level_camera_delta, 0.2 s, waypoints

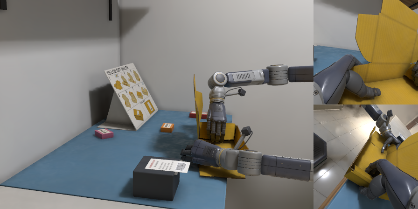R 262 413 1300, 1 100 9, -12 9 -99, 30, tips 14 24 124, 21 71 125, 4 68 125, -12 72 121, -27 73 109. L 146 408 1104, -15 49 86, 90 42 -8, 37, tips 28 2 124, 22 -52 126, 5 -48 112, -12 -85 122, -27 -87 109. Base. Camera 1253, 0 21 98, 100 -1 0

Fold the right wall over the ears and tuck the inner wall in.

R498501502498501500485t502520495i500486497m500496499r500495499l500497500 L501514501497500505485t460500495i500504499m499507495r500500500l500500500 B500500500
